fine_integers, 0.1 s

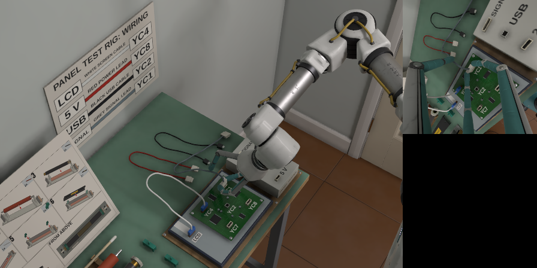R 516 -139 65, 49 -5 -87, -86 16 -49, 44, tips 0 -51 199, 16 1 201, -18 1 201. Base. Camera 142 731 1437, 29 -56 -78, -89 -46 0
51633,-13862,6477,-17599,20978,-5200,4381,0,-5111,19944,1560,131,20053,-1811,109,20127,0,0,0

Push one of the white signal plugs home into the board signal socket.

51704,-13883,6235,-18525,22153,-3312,2921,0,-5165,19974,-362,199,19548,240,235,19628,-1,-1,-1
